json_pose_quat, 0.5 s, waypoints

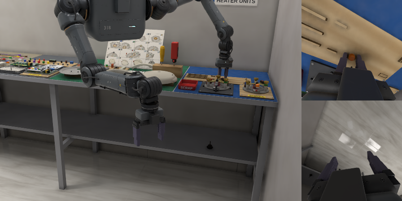R 587 -120 -3, 0 0 -100, 0 -100 0, 94. L 106 693 22, 0 0 -100, 50 87 0, 30. Base. Camera 1499 -656 531, -81 48 -34, 50 86 2
{"right": {"position": [0.587, -0.120, -0.003], "rotation": [0.000, -1.000, 0.000, 0.000], "gripper": 0.094}, "left": {"position": [0.106, 0.693, 0.022], "rotation": [0.002, -0.259, -0.966, 0.001], "gripper": 0.030}, "base": [0.000, 0.000, 0.000]}

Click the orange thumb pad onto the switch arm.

{"right": {"position": [0.586, -0.119, -0.003]}, "left": {"position": [0.106, 0.693, 0.028], "rotation": [0.002, -0.260, -0.966, 0.001], "gripper": 0.010}}
